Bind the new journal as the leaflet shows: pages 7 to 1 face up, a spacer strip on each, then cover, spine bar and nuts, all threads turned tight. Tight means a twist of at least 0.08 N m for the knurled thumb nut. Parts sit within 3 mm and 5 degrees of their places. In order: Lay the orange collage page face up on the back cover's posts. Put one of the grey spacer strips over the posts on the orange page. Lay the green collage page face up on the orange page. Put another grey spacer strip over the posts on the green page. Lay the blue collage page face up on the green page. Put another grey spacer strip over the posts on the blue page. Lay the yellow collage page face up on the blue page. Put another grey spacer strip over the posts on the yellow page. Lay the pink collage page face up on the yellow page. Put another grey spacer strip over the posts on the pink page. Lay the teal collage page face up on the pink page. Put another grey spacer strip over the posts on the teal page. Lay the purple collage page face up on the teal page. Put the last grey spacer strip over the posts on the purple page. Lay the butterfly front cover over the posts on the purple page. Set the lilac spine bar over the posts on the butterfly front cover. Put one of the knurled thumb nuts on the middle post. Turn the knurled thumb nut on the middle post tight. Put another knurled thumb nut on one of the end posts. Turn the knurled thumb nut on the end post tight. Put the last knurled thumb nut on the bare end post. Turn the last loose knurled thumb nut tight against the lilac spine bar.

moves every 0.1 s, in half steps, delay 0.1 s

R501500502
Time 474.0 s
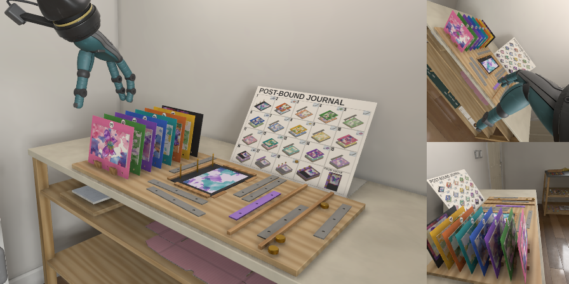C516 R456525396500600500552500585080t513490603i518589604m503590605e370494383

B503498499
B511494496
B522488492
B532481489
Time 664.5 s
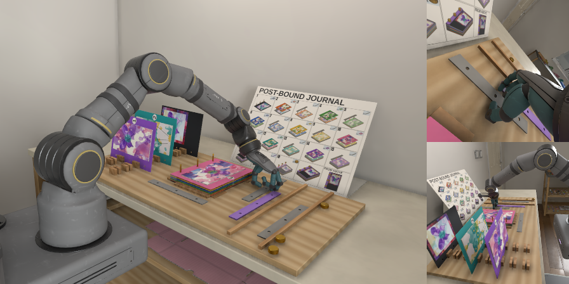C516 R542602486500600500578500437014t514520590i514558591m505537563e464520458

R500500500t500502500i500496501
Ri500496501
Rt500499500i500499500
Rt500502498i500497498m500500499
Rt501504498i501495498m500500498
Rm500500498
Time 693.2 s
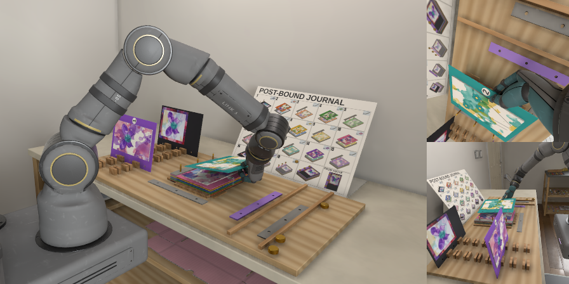C516 R524582479462521590518597485000t514537604i518545605m502544605e469506427

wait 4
R481502515503500498500
R463504531509500496500
R450504541511500495500
R452504540511500495500
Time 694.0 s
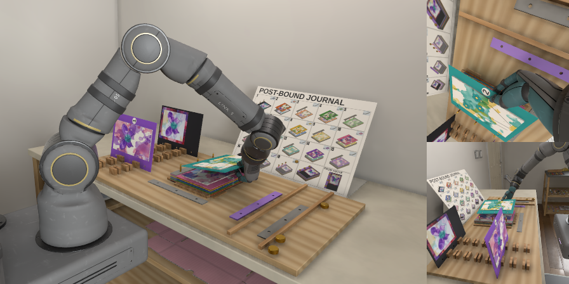C516 R521582481462519591520597487000t514536604i518545605m502544605e468505427

R461506532
R472506523
R483504514502500499500
R493504507
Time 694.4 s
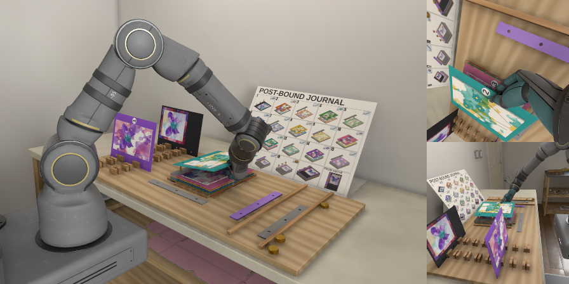C516 R515583486463517591521597491000t514536604i518545605m502544605e464503427

R497508502
R498512501
R498512501
R497510502
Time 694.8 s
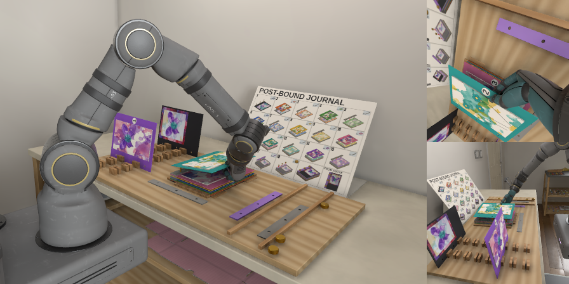C516 R514585487463516591521597491000t514536604i518545605m502544605e464503427

R499506503
R501506502
hold
R502502499
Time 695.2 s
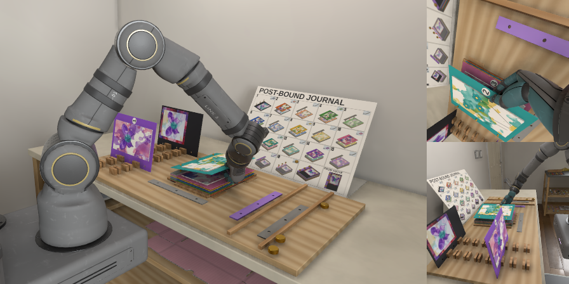C516 R514586487463517591522597491000t514536604i518545605m502544605e465504427

hold
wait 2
R498498501496500493500
R497498502490500488500
R497498502490500488500
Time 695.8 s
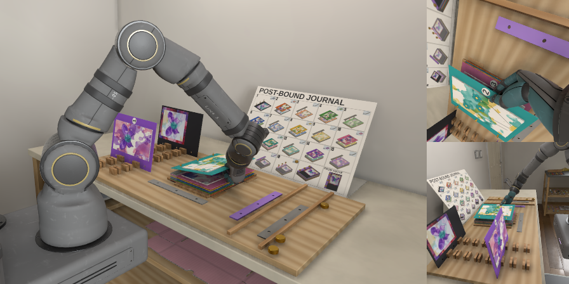C516 R514586487463517591522597491000t514536604i518545605m502544605e465504427

hold
hold
hold
hold
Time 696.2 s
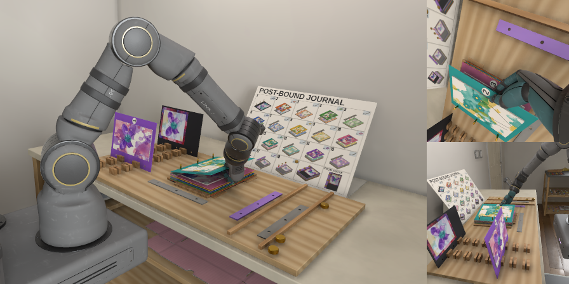C516 R514586487464523590527595486000t514536604i518545605m502544605e462502427

hold
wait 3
Rt504521489i499486493m501492496
Rt501505498i500497499m500498499
Rt500499500i501500500m500501500
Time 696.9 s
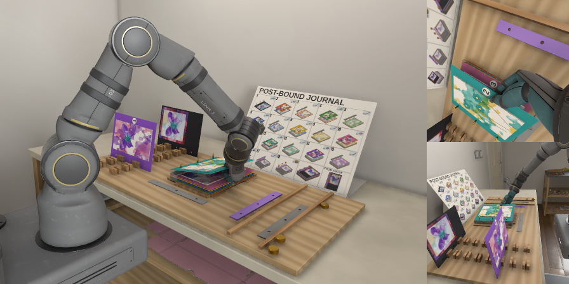C516 R514586487464523590527595486000t513536604i514545605m502543604e462502427

Rt501499500i503501500m501502500
Rt500499500i501502500m500502500
Rt500499500i501503500m500502500
Rt500494500i501506500m500506500
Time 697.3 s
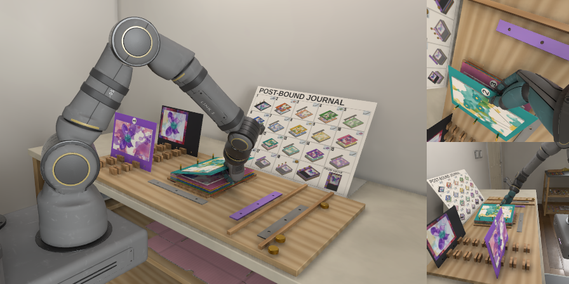C516 R514586487464523590527595486001t514533604i518547605m502546605e462502427

Ri500505500m501505500
Rt499495500
hold
R503500498
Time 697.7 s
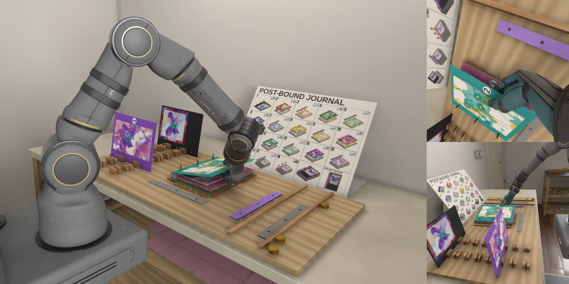C516 R514586487464523590527595486011t513528604i518553605m503551605e462502427

R510500494
R517500486
R523500480
R525496479
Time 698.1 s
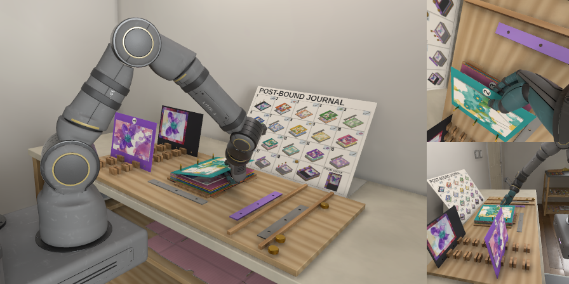C516 R515586486464523590527595486012t513527604i518553605m503551605e463503427

R524480478
R522460474
R518436472i500499500
R512428474
